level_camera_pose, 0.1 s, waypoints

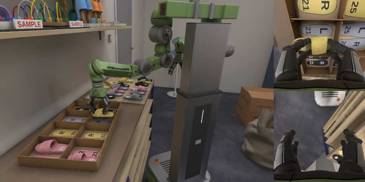R 370 411 1566, 0 100 0, -92 0 -39, 126, tips 18 -74 147, 18 74 147, -18 74 147, -18 -74 147. L -213 477 925, 0 100 0, -99 0 10, 43, tips 18 29 147, 18 -30 147, -18 -27 146, -18 29 146. Base. Camera 575, 0 36 93, 100 -1 0
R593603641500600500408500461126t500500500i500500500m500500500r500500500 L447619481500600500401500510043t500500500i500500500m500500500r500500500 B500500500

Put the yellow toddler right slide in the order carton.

R593603641500600500408500462126 L447619481501600500400501509028t500498500i500505499m500501500r500497499 B430550500
